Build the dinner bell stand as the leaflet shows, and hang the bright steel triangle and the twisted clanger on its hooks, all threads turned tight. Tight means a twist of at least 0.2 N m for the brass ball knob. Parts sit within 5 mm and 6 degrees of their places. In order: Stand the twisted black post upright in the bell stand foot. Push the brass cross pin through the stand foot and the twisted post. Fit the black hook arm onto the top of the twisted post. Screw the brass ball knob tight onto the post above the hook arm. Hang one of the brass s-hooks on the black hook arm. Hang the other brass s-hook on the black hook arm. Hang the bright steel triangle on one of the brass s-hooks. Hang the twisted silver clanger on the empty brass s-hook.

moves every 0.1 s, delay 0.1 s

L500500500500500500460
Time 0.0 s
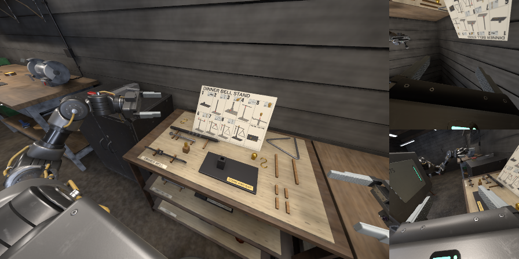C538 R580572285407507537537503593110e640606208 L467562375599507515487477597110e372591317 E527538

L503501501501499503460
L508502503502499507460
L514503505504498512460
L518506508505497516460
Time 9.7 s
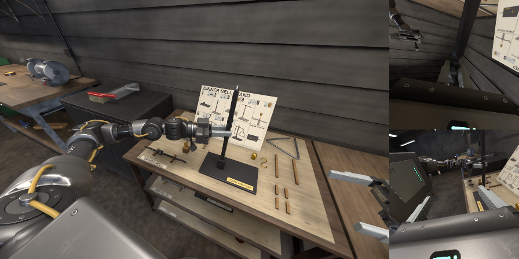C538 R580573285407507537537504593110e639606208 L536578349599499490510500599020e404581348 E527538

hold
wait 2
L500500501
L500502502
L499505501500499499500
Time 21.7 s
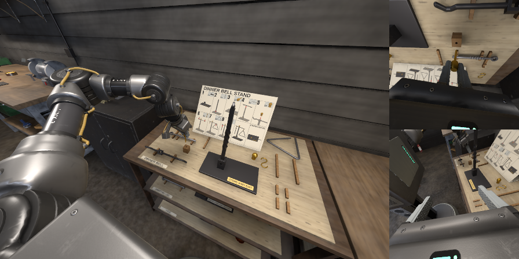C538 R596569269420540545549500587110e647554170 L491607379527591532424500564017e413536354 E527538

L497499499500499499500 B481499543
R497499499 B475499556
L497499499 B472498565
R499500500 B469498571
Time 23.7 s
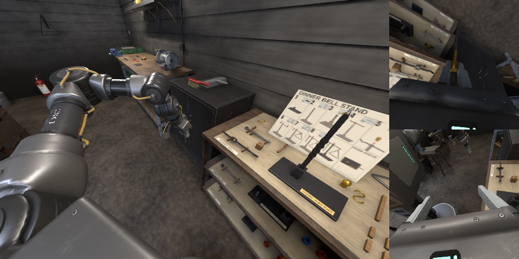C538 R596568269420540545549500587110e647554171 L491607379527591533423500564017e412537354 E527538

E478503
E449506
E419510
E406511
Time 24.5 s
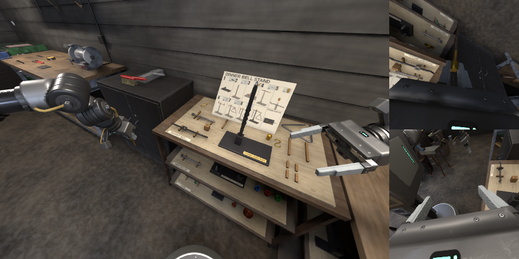C541 R570568308408540505506500600110e659553242 L428606361511591541403500524017e368536304 E501541

hold
hold
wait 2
L507500503501497497500
L515500506501493494500
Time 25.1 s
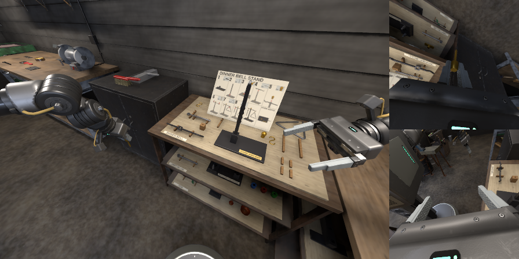C541 R568568309408540503504500600110e659553245 L425606360510590542402501521017e366536302 E500541

L524500509502489490500
L529500511502487488500
L533500512502486486500
L533500511501486485500
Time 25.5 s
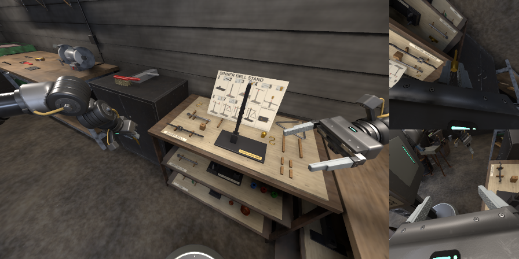C541 R568568309408540503504500600110e659553245 L434606363515588545401514507017e369537305 E500541

L533500511501486484500
L533500510501486485500
L533501509500485485500e514505513
L533501508500486485500
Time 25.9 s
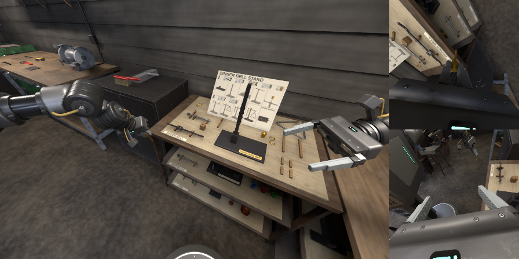C541 R568567309408540503504500600110e659553245 L448607367524584549407534488017e374540310 E500541

L532501508499486485500
L531501507499486485500
L531502507498486484500
L531502506498486485500
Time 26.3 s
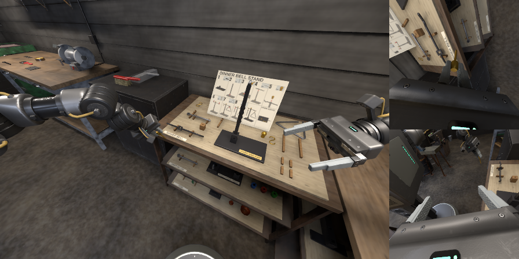C541 R568567309408540503504500600110e659553245 L460607370530579553420551470017e380543316 E500541

L532502506498486485500
L531503505498486485500
L530504504497487484500
L530504503497487484500e516511510
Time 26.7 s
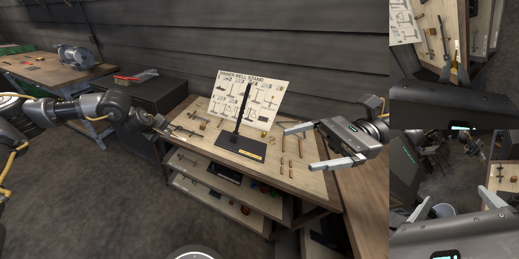C541 R568567309408540503504500600110e658553245 L473608372536574557439565454017e387548320 E500541

L529504503496487484500
L529504503496487485500
L530504502496487485500
L530505501496487485500
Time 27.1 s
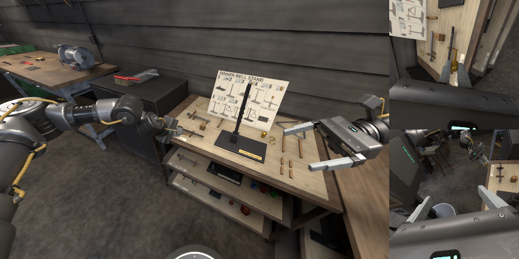C541 R568567309408540503504500600110e659553245 L484610373540570559464572441017e394553324 E500541

L529505501496487484500
L528506500495487484500
L529506499495487484500
L529505499495487485500
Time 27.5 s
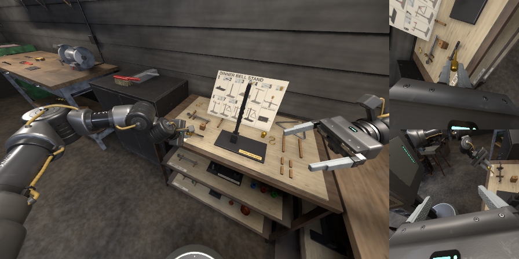C541 R568567309408540503504500600110e659553245 L496613373544565562491572431017e401559327 E500541

L528506498495487485500e522515506
L528506497495487484500
L528507496495487484500
L528507496495488484500
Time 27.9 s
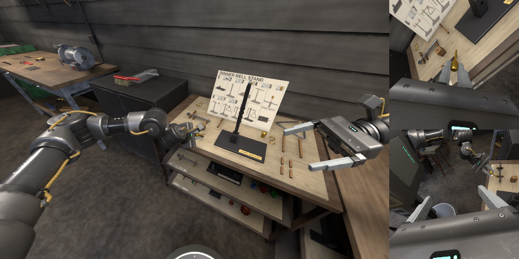C541 R568567309408540503504500600110e658553245 L507615372545560566518566427017e410566329 E500541

L527507496495488484500
L527508495495488484500
L527507494495488484500e523521498
L527507493495488484500
